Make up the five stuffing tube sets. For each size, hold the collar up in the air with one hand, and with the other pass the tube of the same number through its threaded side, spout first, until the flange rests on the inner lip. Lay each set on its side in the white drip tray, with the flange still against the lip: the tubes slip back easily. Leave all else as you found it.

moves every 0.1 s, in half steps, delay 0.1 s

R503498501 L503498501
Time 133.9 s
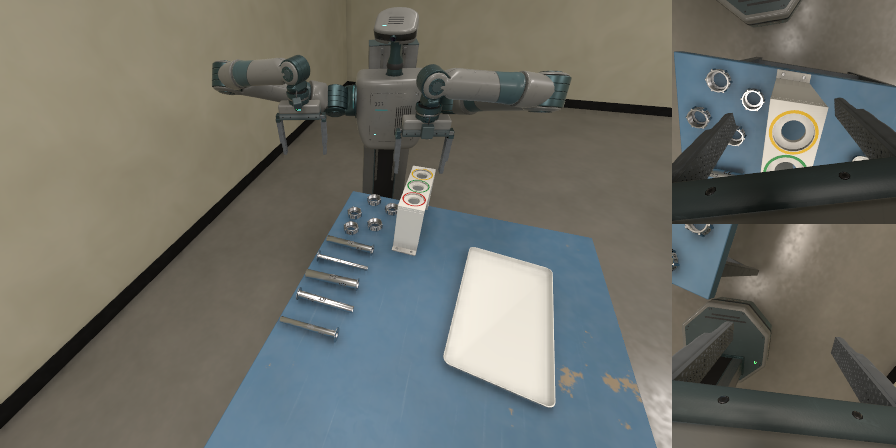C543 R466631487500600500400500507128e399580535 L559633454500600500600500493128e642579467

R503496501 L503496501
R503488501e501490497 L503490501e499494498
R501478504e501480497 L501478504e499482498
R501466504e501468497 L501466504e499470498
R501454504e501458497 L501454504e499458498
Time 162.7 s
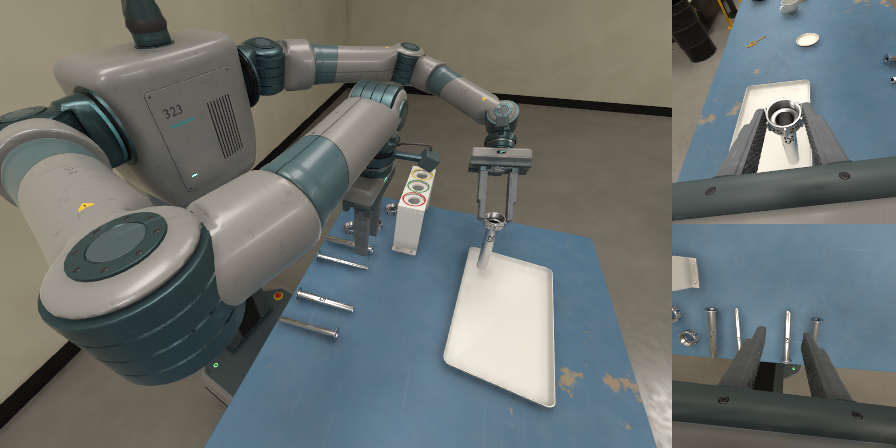C543 R510609353498600502458501409047e465544280 L589619378480552417405510529046e547566497

R462582485499500498500 L639526493492466490500
R468588489 L631534494494464490500
R474586493499500498500 L610542496494466490500
R481574495497500497500 L587544496494468490500
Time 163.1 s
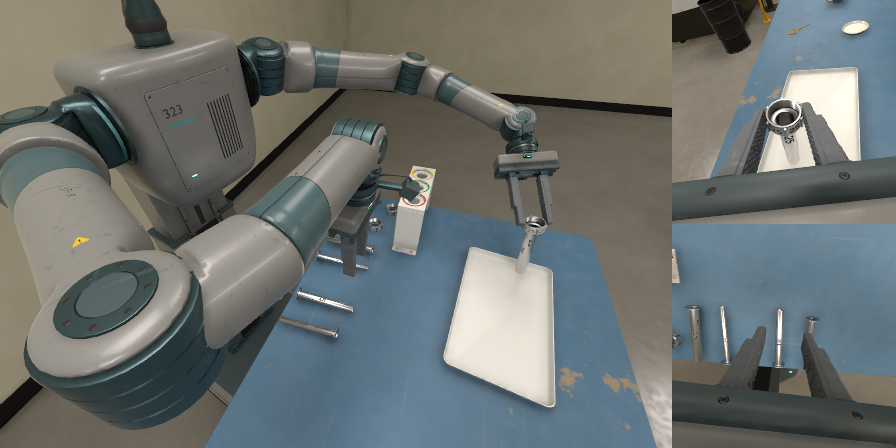C543 R504621350499600501458501409047e461551276 L612623377497549413402514512046e550571490

R486554497 L557540497496480491500
R491534499 L528532494500494489500
R494516500 L505518491508512488500
R496506500 L489510487516528485500
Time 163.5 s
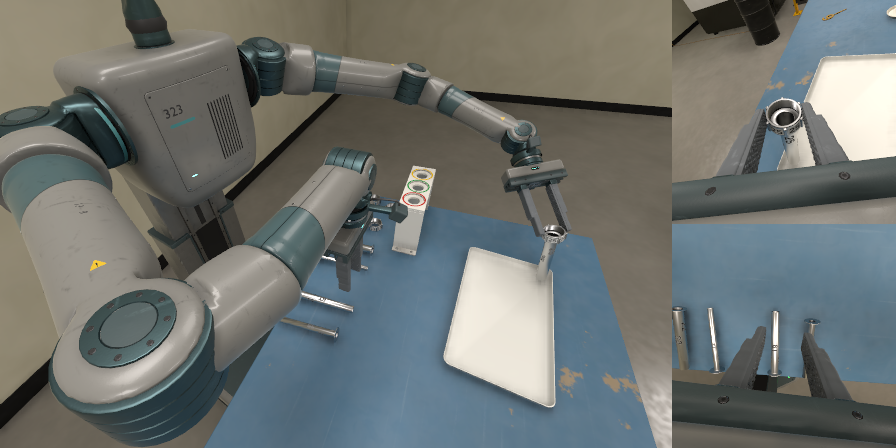C543 R502632349500600500458500409047e460558275 L624630377510547412402520499046e550576485

L480504482522538485500
L476502483524542484500
L473500485524544484500e521470417
L472500488523544482500
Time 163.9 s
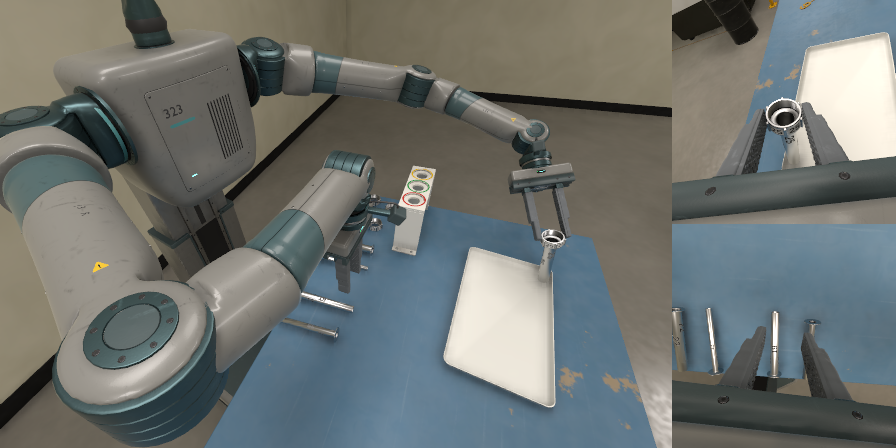C543 R502633349500600500458500409047e460558275 L622632374499555416405526518046e552575477

L470502490523544482500
L471504492523542482500
L469504493523542482500
L470506495525542482500
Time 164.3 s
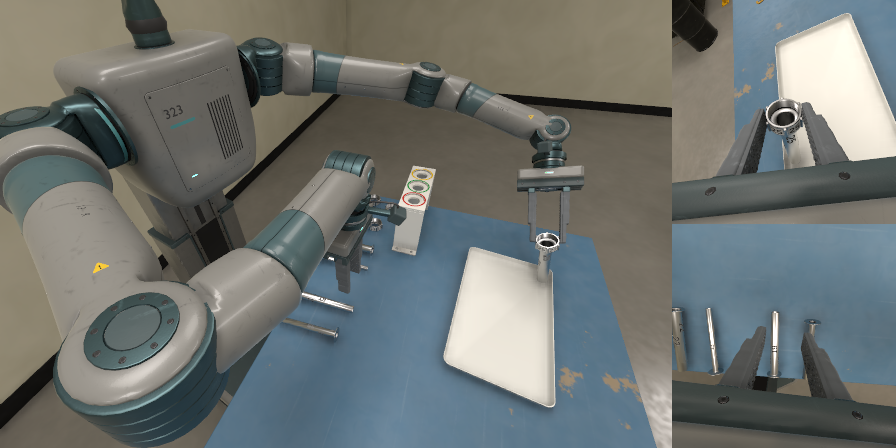C543 R502633349500600500458500409047e460558275 L619632373487564424414530540046e555570466

L468508495525544482500
L469506497525544482500
L467508498525542482500
L468508500524542480500
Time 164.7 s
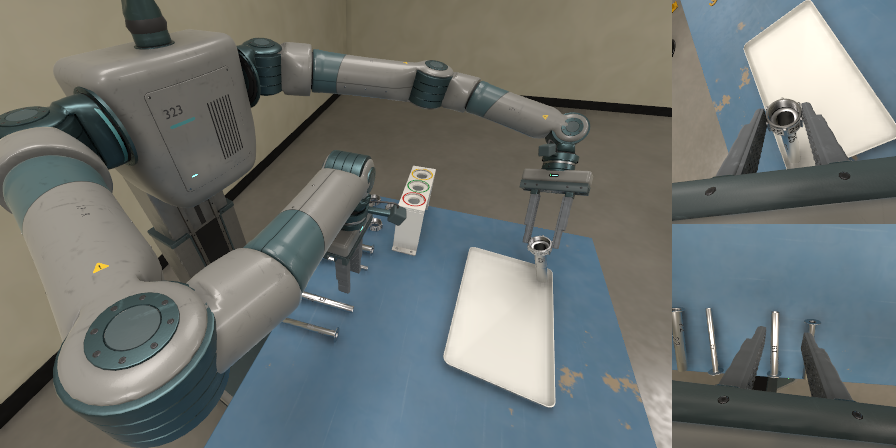C543 R502633349500600500458500409047e460558275 L614634372477576440431531566046e557567455

L467512502526542479500
L467512504524542480500
L466512507526540479500
L467514509526540479500
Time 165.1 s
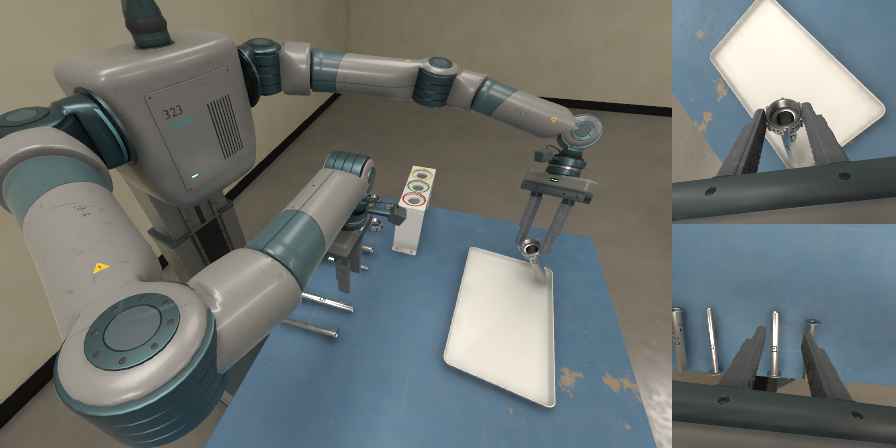C543 R502633349500600500458500409047e460558275 L610636372474586457452527583046e557563448

L468514511525540477500
L468516512524540478500
L469518514523540476500
L470518516525540475500
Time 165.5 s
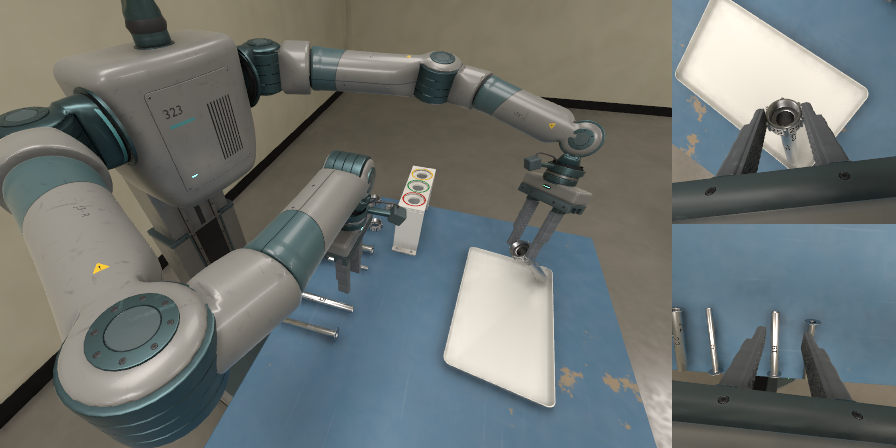C543 R502633349500600500458500409047e460558275 L605640373477594475474519595046e557559446

L471520518525540475500
L473520519524538473500
L473520519524538473500e500476489
L475524523523536472500
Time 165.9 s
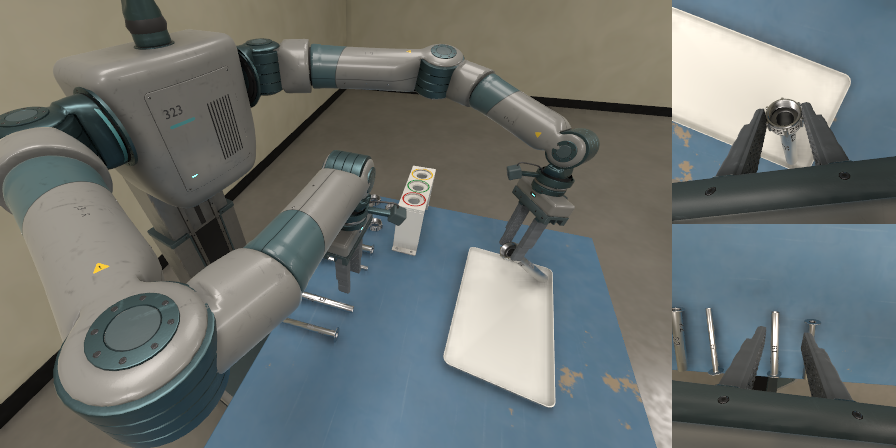C543 R502633349500600500458500409047e460558275 L601643376486599492498508600046e557556446

L475524523523536472500
L475528525523536470500
L476530527522534468500
L479532528520532464500
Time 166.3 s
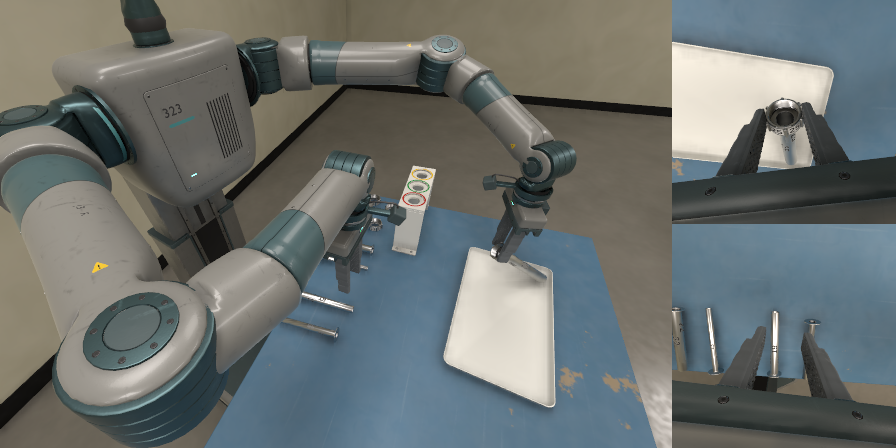C543 R502633349500600500458500409047e460558275 L598647379500600504516496599046e557552447

L479536530518530463500
L479540530517528461500
L481544529514526458500
L482548526510524455500
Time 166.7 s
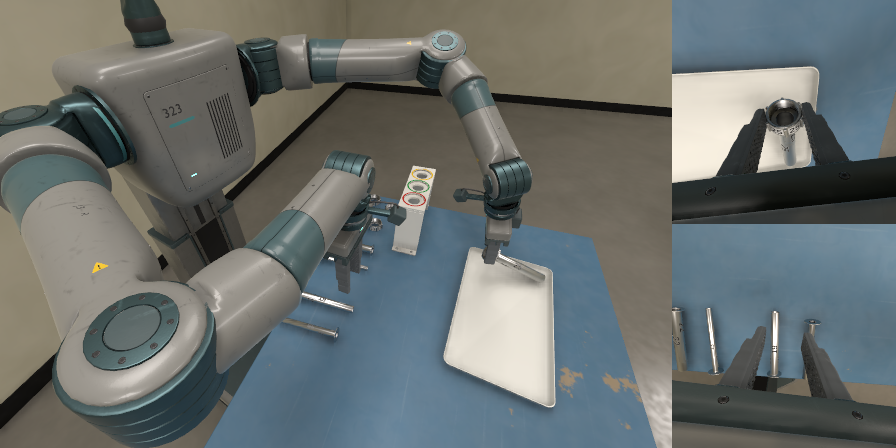C543 R502633349500600500458500409047e460558275 L595654384524596514532478592046e557550448

L483550524506520455500e500546504
L486546520501516454500e498564507
L489534515497510458500e498562505
L492518507494506464500e497544499
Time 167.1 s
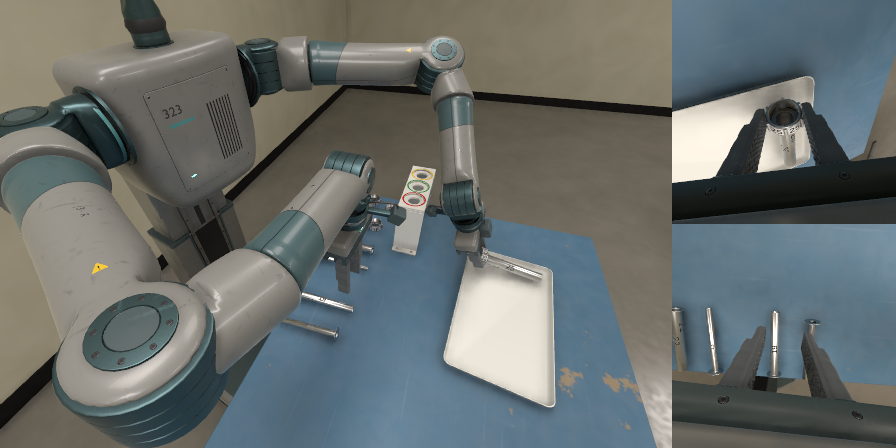C543 R502633349500600500458500409047e460559275 L593662388548587515535466587046e557555449

L491510504494502474500
L492506501497502486510
L493502498
L495498498499500498500
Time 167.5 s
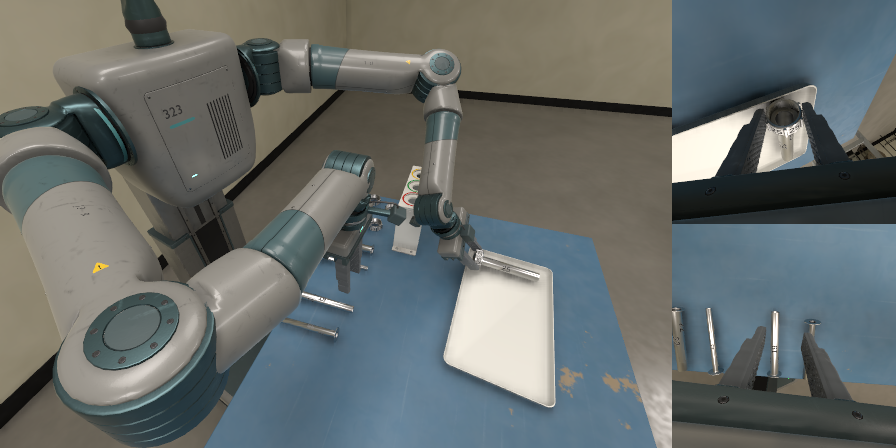C543 R502633349500600500458500409047e460558275 L592665389562578511532463587057e557561449

hold
hold
hold
R494502496 L487484499
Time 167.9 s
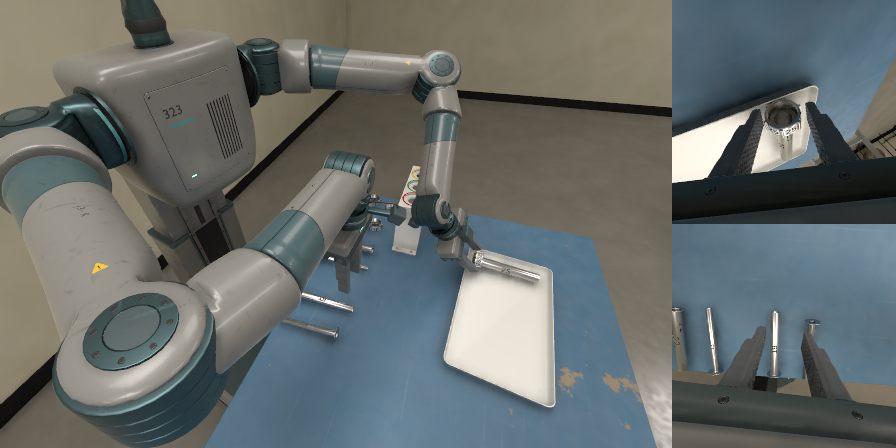C543 R502633349500600500458500409047e460558275 L591665389562577511531463587056e557561449

R491504493 L475468497498500501500
R487508490500498500500 L468456495493498505500
R487508490 L466452494487492511500
R488508492 L470456495479488519500
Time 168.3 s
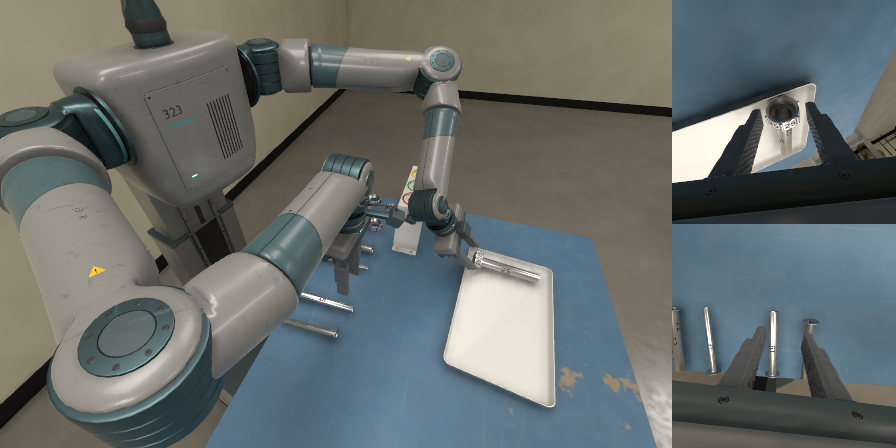C543 R501633348500600500458500409047e460559275 L589662388562578510532464588056e557559450

R491506493 L474462495474482527500
R491506493500498500500 L479466495471480531500
R493506494 L476466494470480533500
R493506492 L476464492468480534500
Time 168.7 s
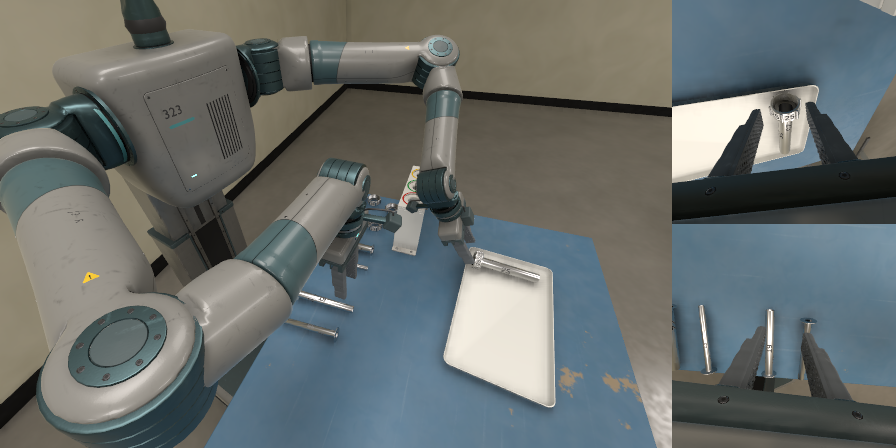C543 R500635347500600500459500409047e458560273 L585655388549587503527481594056e557555458

R491506495 L473460491469480536507
R491506493 L473456491469480536500
R491506495500498500500 L471454492469480536500
R491506493 L467452493471480537500
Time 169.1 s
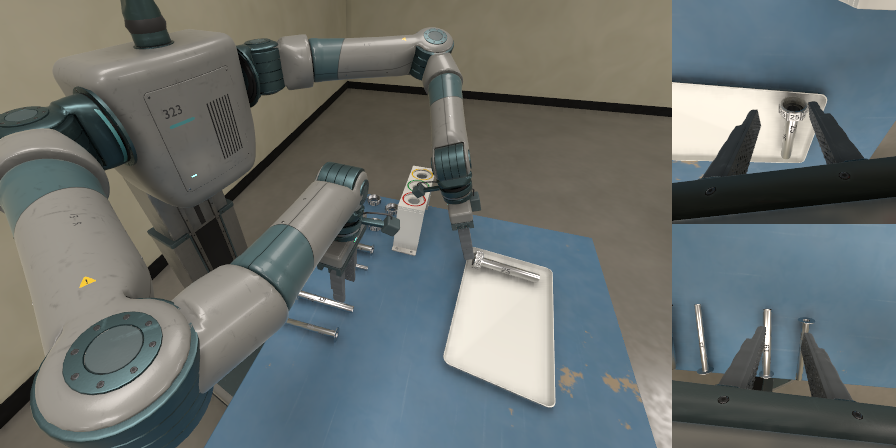C543 R499636346500600500460500408047e457561273 L581650387534594494519499598063e556552469

R491508493 L463448493471480537500
R491508493 L460444492472480539500
R491510493502498499500 L457442493472480539500e487490550
R491510493 L453438495474478538500
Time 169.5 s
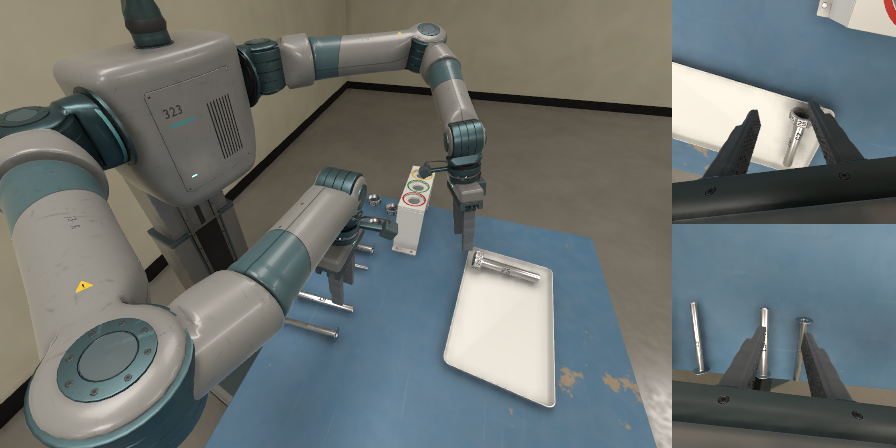C543 R498637345499600500461500408047e456561272 L576643386517597482506518598063e555551479

R491510493 L447436497474480538500
R491510493499498498500 L440434500475480540500
R491510493 L437434503476480542500
R491510493 L433434509477478541500
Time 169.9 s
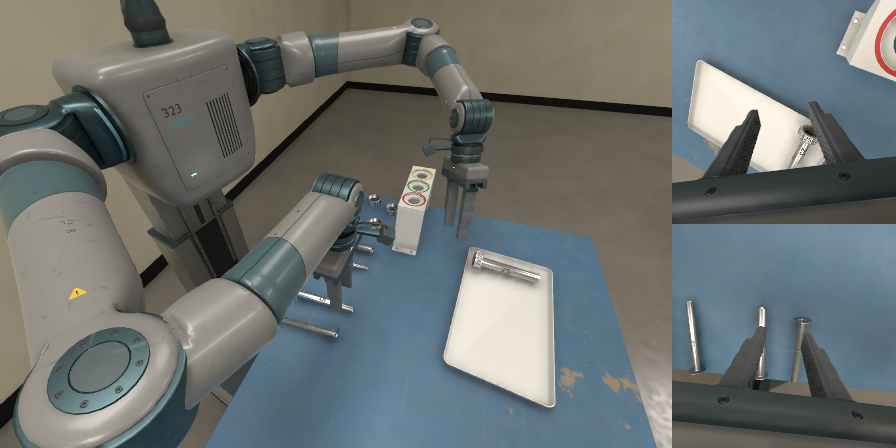C543 R497639344500600501461501408047e454562271 L569633385499595469490531594063e552549488

R490512491500498500500 L429436515479478540500
R489514489 L424438525480478542500
R489516489500498500500 L419442536480478542500
R488516492500498500500 L416450550481478544500
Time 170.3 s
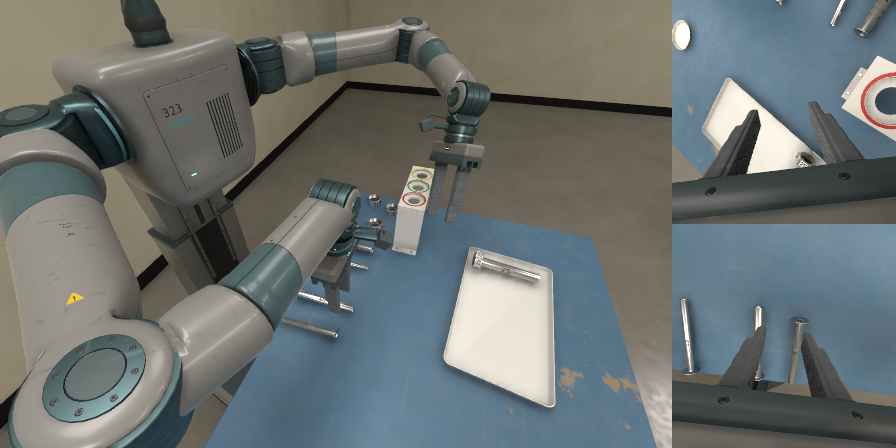C543 R496642342500600500463500407047e453564270 L557622388482587455468538587063e548550498

R488516492 L415458563483478543500
R488516492500498500500 L415472580484476543500
R490518491 L419484596486476542500
R490518491500498500500 L425502611487476539500
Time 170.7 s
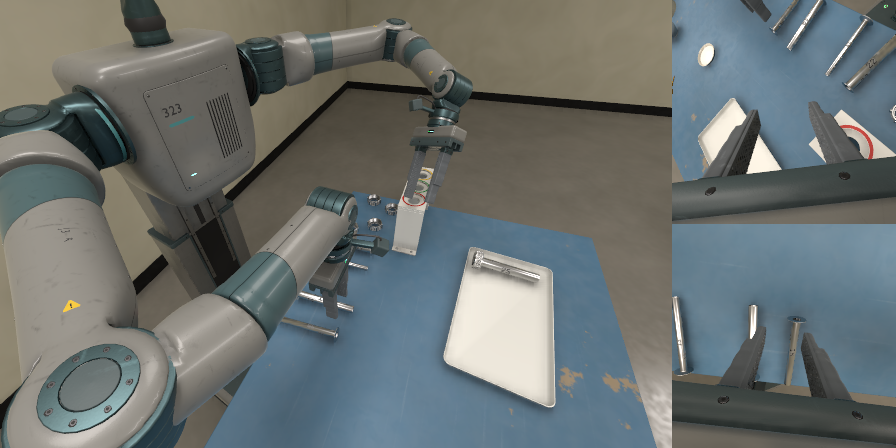C543 R495644341500600500463500407047e451565269 L544616398469577444449537578063e539552514

R490518491 L433516621491478538500
R490518491500498500500 L444530625492478533500
R490516491 L453540626495480530500
R490516491 L461550627496480527500
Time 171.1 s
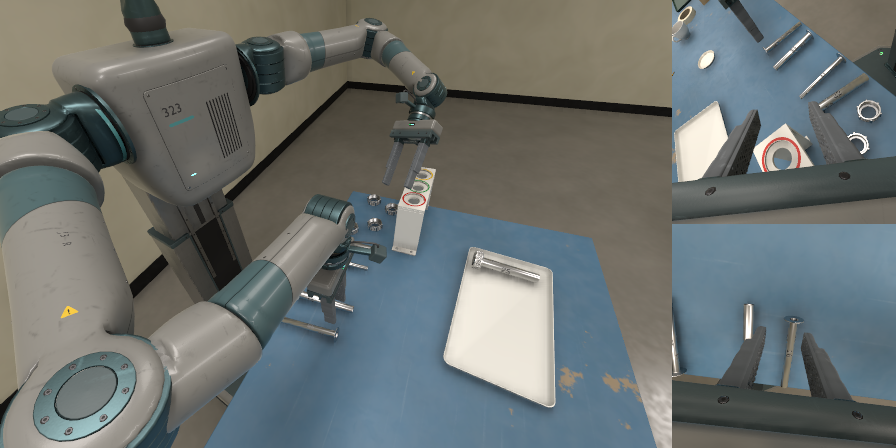C543 R494647340500600500464500407047e450567268 L534619417463566435433529568063e523554533

R491516493500498500500 L470558626497482525500e413496562
R493516492 L478564625499482524500e421496550
R493514494 L484568624500482522500e432498540
R493514494499498498500 L487572621501482519500e445496530
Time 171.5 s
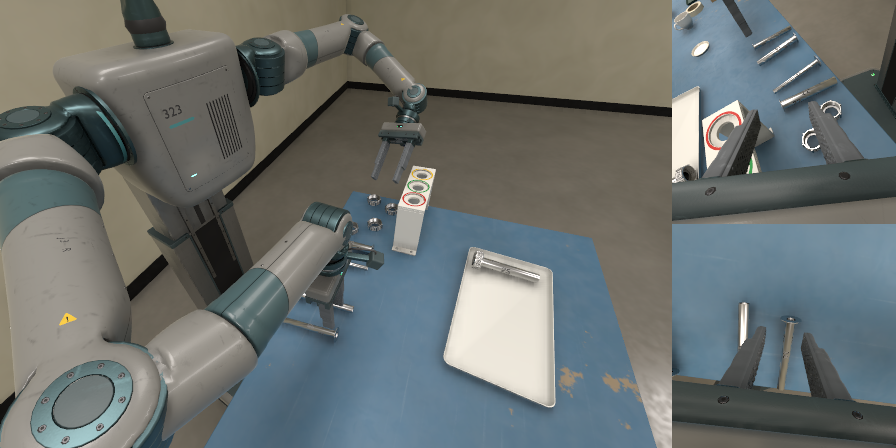C543 R492650338500600500465500406047e448569267 L529628437462560430422520560063e508554544

R491514493 L491578620501482519500e459496520
R491516493 L495582618503480518500e473500513
R491516493 L497586613503480518500
R493518492500498500500 L501584603505478517500
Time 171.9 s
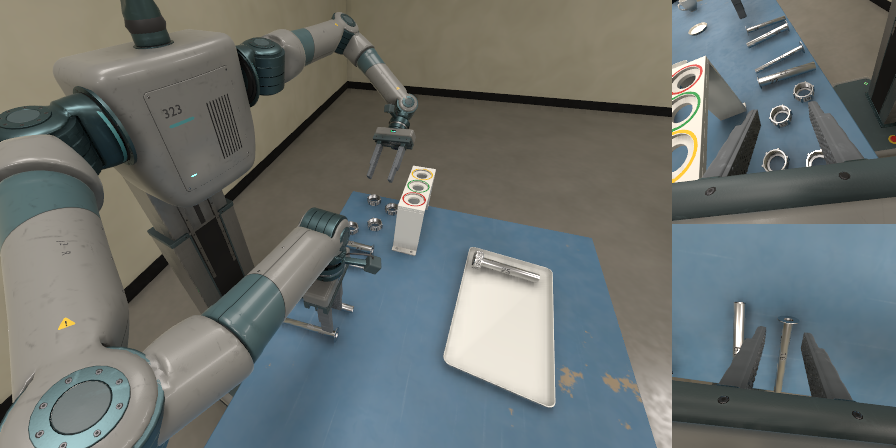C543 R492653337500600500466500406047e447571266 L528641456463555425415512551063e500553549

R491518493 L502580587506478515500
R491516493 L501566562505478513500
R491514495 L500552539506480510500
R494510496 L497532519505486507500
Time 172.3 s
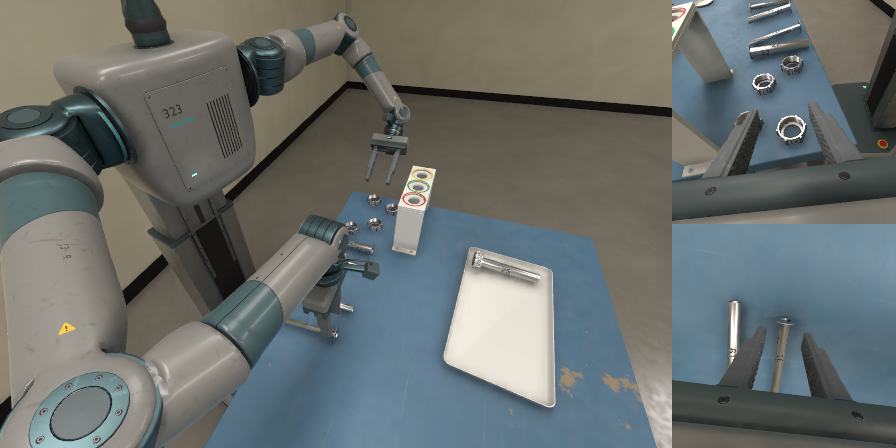C543 R491656336500600500467500406047e446572266 L529653469467554422409503540063e500554549

L497516508
hold
hold
R497498499
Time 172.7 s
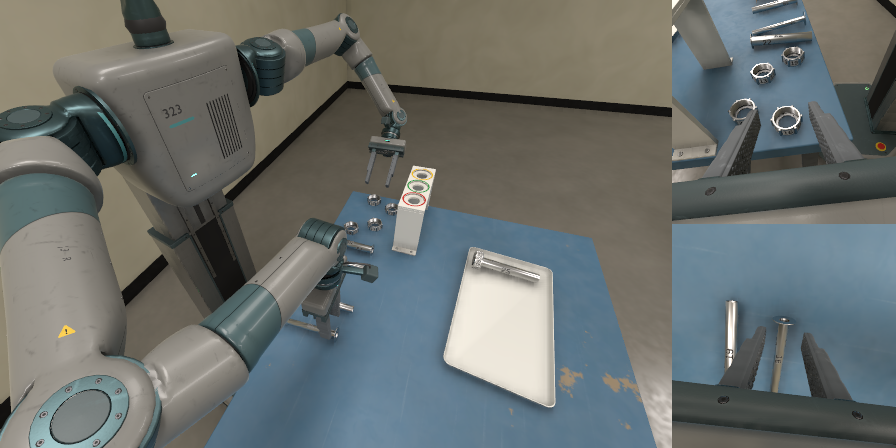C543 R490657336500600500467500406047e445573266 L529656471470554422407500536063e500554548

hold
R501506497500500500497 L495502493
R507518497500498500496 L492512484500498500500
R514534497 L488526475
R516548496 L486540471
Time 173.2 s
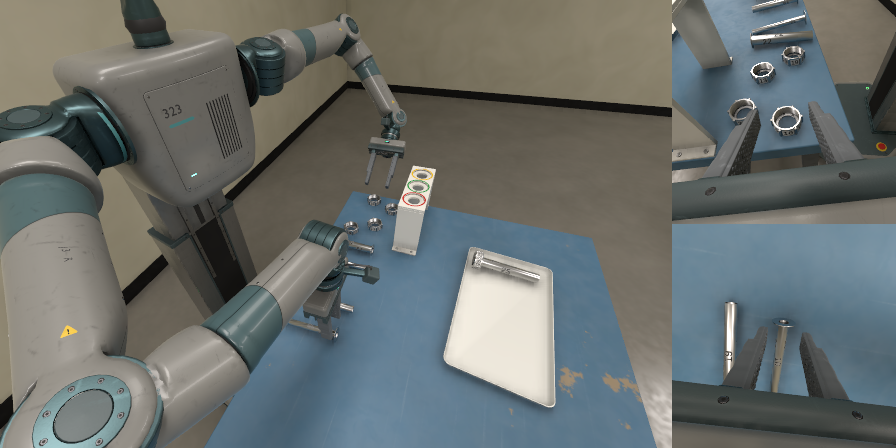C543 R491658336500600500467500406043e446574266 L528657469470554422407500536063e501554548

R512554497e507526512 L485548474
R506552498 L490548480
R502542499499500498503 L490542487
R498532501 L494532491
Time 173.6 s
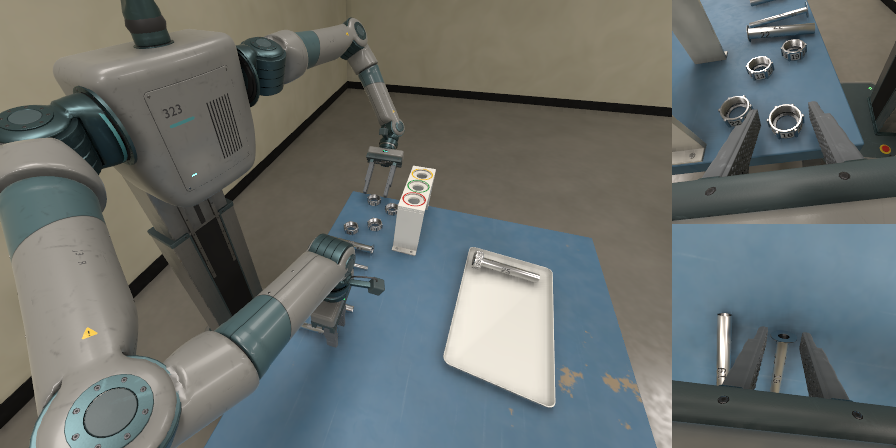C543 R493667335500600500468500405043e446578268 L527665465470554421406500535063e507557545

R498520501 L494520496
R497510499
hold
L497500499
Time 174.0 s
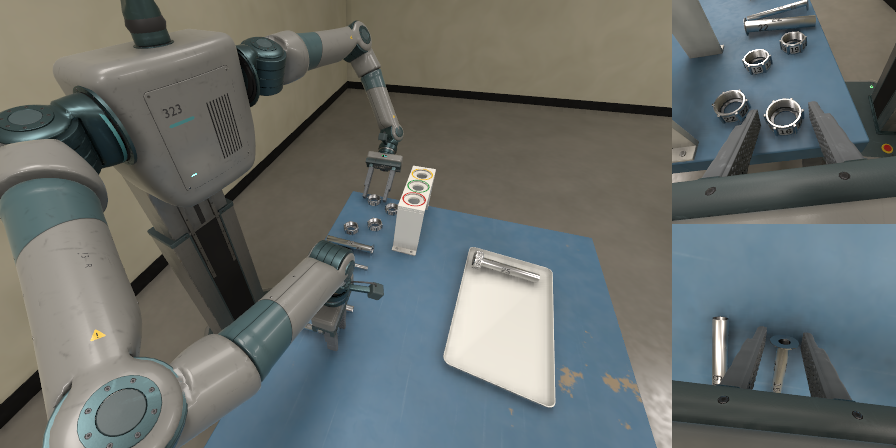C543 R494670336500600500468500405046e446580268 L526668465470554421406500535063e510558542

R497500499500500500497 L497500499500500500460
R497500499500500500496 L497500499500500500460
L497498499500500500460
R498500501502500499497 L497498499502500499490
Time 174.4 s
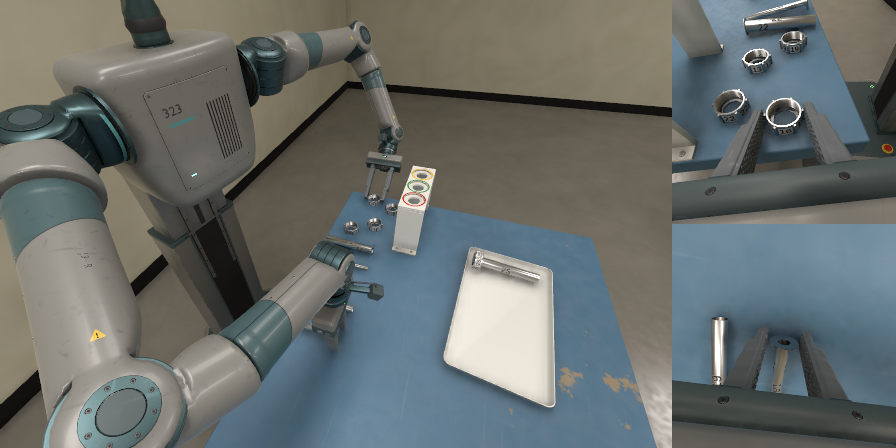C543 R494670335500600500468500405042e446580268 L526669465470554421406500535052e510558542

L497498499502500499490
R498498501500500500497 L497498499500500500490
R497498499500500500500
R497498499500500500497
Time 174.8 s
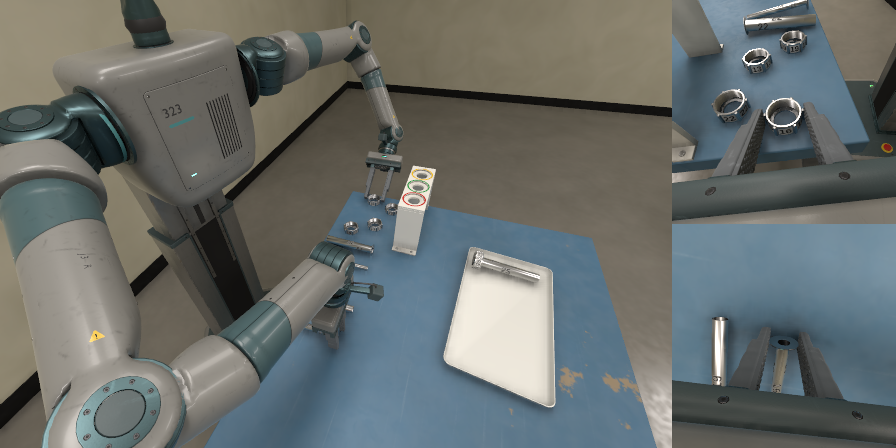C543 R494670336500600500468500405036e446580268 L526669465471554421406500535051e510558542

hold
hold
R498498501500500500496
R498498501500500500509
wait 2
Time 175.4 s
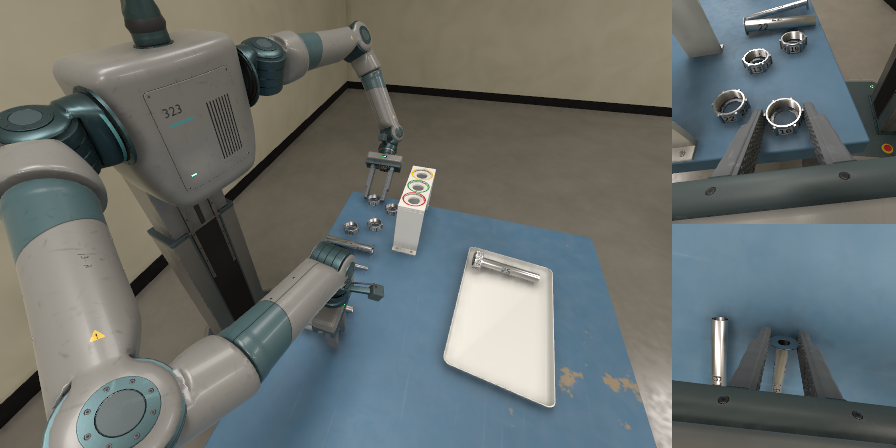C543 R494670336500600500468500405036e446580268 L526669465470554421406500535051e510558542

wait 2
R496482500 L498492501
R494464500 L497486499502502499500
R492438501 L496470495
R487414501 L494456490
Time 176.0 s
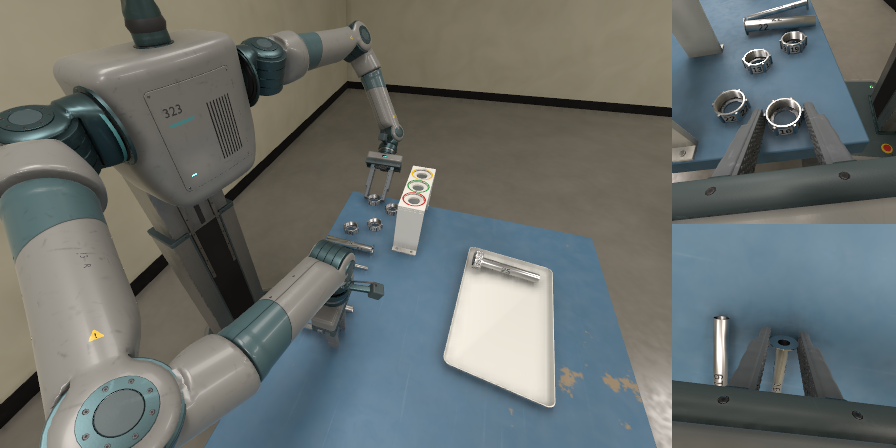C543 R494669336500600500468500405036e446579268 L527668465470554422406500535051e510558542

R486390503 L493438481
R486372503 L492422473
R486360503e503446492 L491408461498502501500e464472523
R486354503e508404493 L491398450498504501500
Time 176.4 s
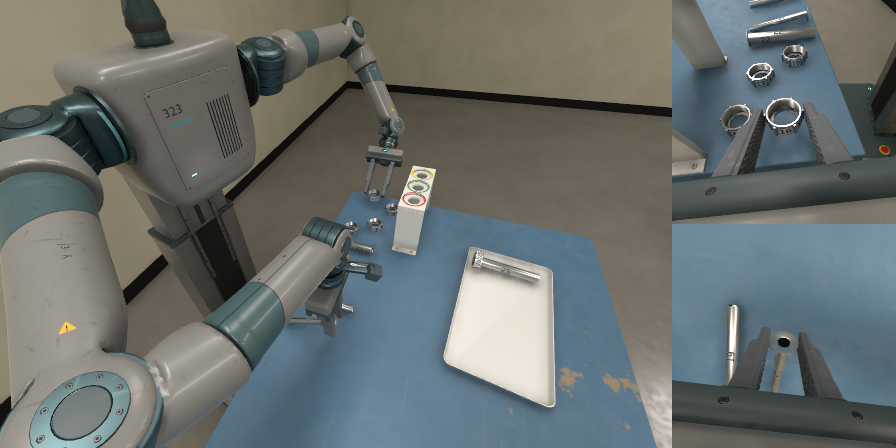C543 R492653336501600500468500405036e446570266 L526660462470555422407500536051e504555546

R487352505 L490394437498506501500
R489350504 L495390427498508501500
R493352509500502500500 L499390415
R496354512 L503392404500506500500
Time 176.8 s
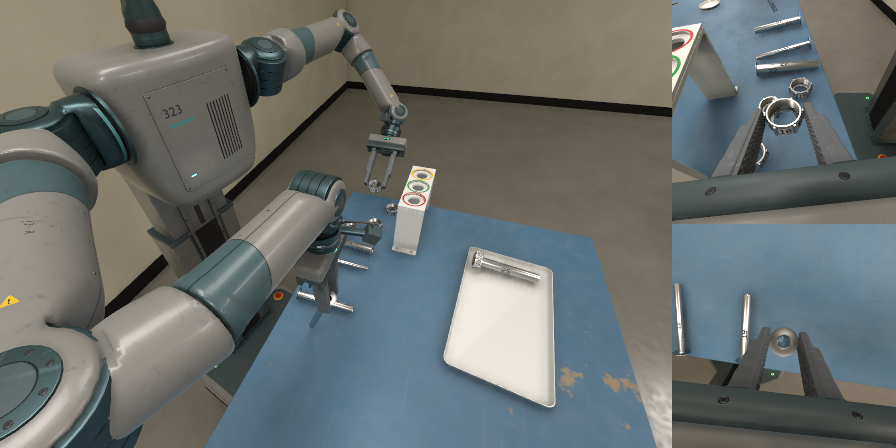C543 R491630337501600500468500405036e447555264 L525644453468555423408500538051e499551549

R506356515499502498500 L510400393500506500500
R512360521499502496500 L516408386498508501500
R526366528498504494500e526406535 L524420379498508501500
R538374537498504494500e535408544 L528432373497508499500
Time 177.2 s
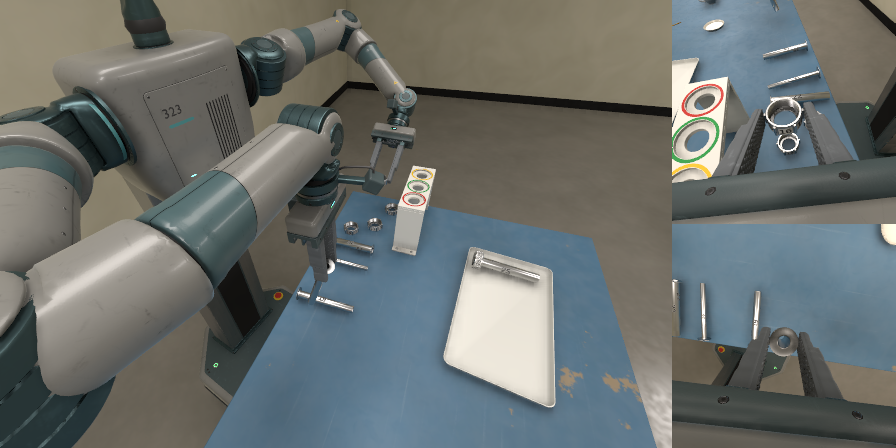C543 R491607339502600500466500406036e448541265 L527629438465555424409499542051e503551547

R556382549498504494500 L533448369497506499500
R568392557498504494500 L534462367497506499500
R582404567497504493500 L534476368500506500500
R591418574497504493500 L531486372500506500500e600530403
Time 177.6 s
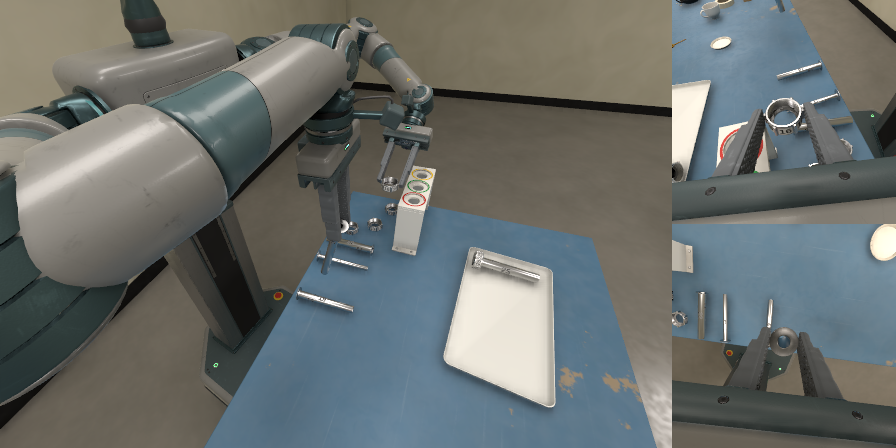C543 R499588346504600498464500407036e454527273 L532620417461555426411499546051e517556537

R598432580497504493500 L527496376500506500500e593524402
R603444582499504492500 L519502379499506498500e585518400
R604460584499504492500 L508504383
R600472581499504492500 L497504387499504498500
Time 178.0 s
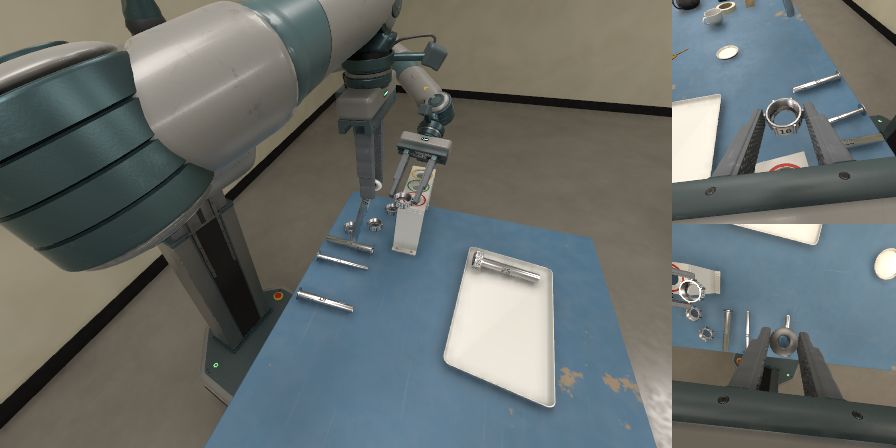C543 R515577358507600497462499407036e466519288 L537619398458555427413499549051e532560522

R588488571 L487500396499504498500
R573502560498502494500 L479496407
R551510542498502494500 L475492424500504500500
R532512526 L474492444
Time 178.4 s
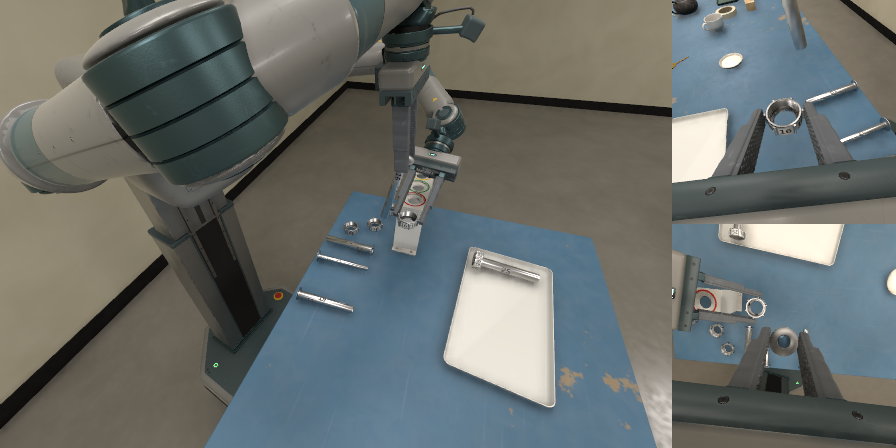C543 R530574370509599496461500408036e475517304 L537620381457555428414500552051e542562508

R514508514 L480492465
hold
R499500503501500497500
L496498500
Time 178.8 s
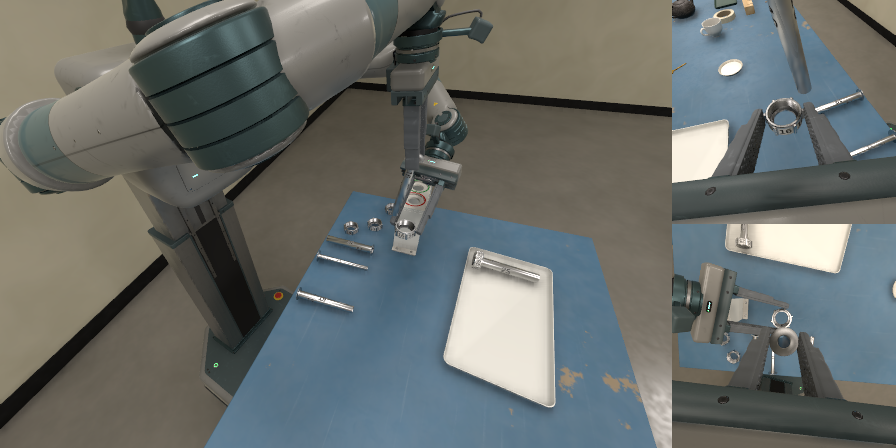C543 R534575374511599495460500408036e478518308 L534619373456555429415499553051e545563502

hold
hold
hold
R500500496496500489500
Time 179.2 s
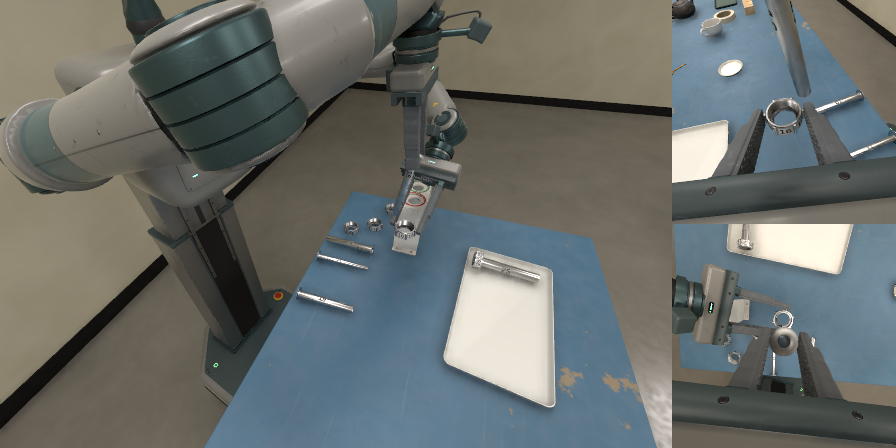C543 R534576374512599495460500408036e477518308 L534619373456555429415499553051e545563502

R504500494490500480500e492482497
R502502495487500473500
R495506498488500475500
R491520499
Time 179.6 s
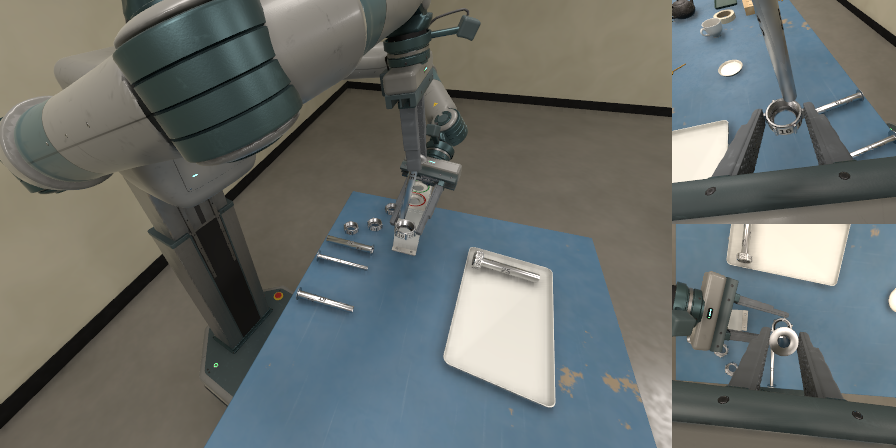C543 R535576373521597491460500408036e476516307 L534619373456555429415499553051e545563502

R494532500
R496544500
R497550499
R496552500
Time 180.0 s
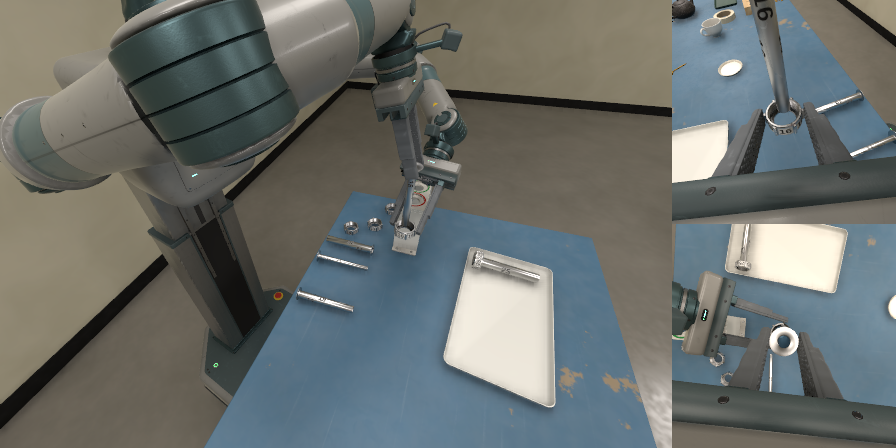C543 R535581373526596488460500408036e476517306 L534619373456555429415499553051e545563502

R496558500
R496574500
R496590500
R496604500
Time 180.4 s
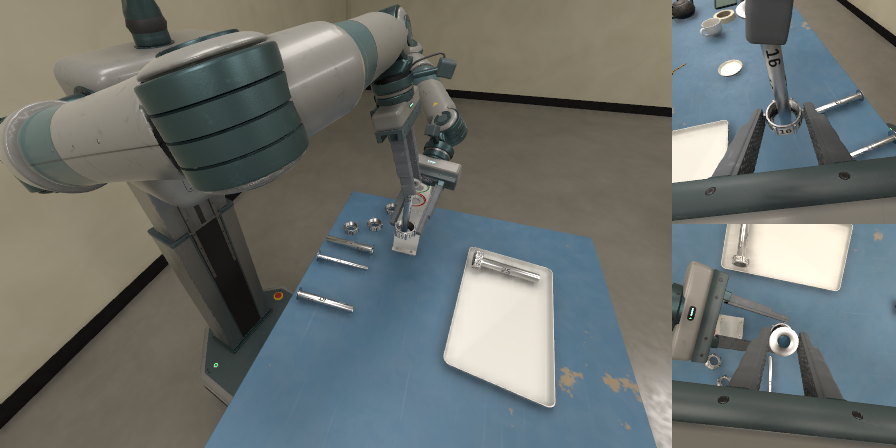C543 R535592373526596488460500408036e478522306 L534619373456555429415499553051e545563502

R496606500
R496596500
R496582500
R496562500499500498500
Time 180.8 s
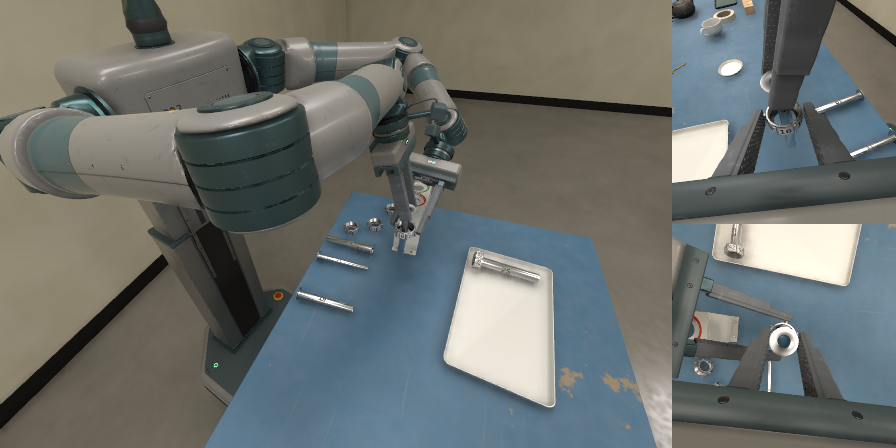C543 R535606373526596488460500408036e480532305 L534619373456555429415499553051e545563502

R496546500499500498510
R496526500499500498506
hold
hold
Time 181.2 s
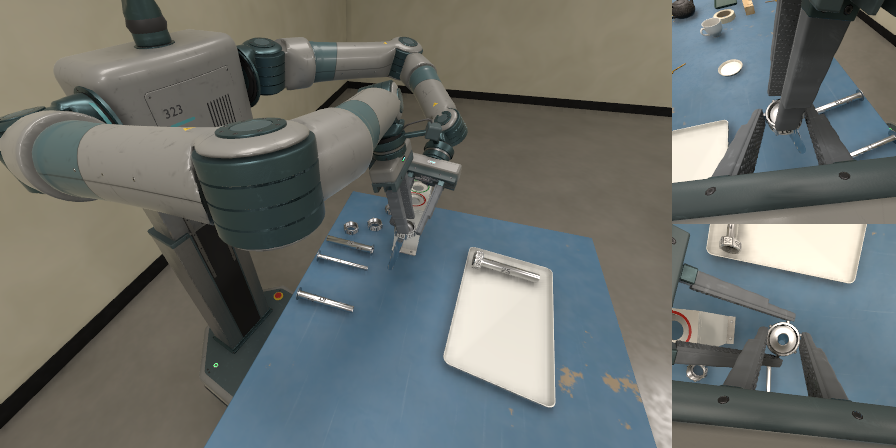C543 R535616373527596488460500408042e481537305 L534619373456555429415499553051e545563502

hold
hold
hold
hold
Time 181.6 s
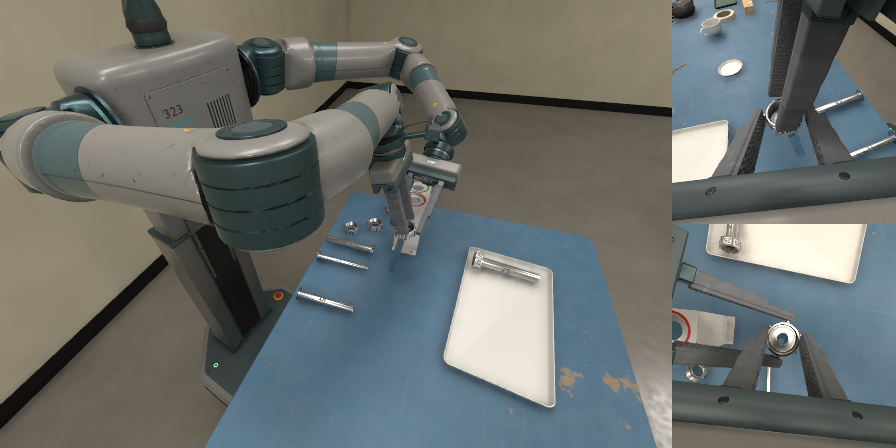C543 R535616373527596488460500408042e481537305 L534619373456555429415499553051e545563502

R495484498
R493466494
R488450485 L499496498
R482446475501500502505 L504496499
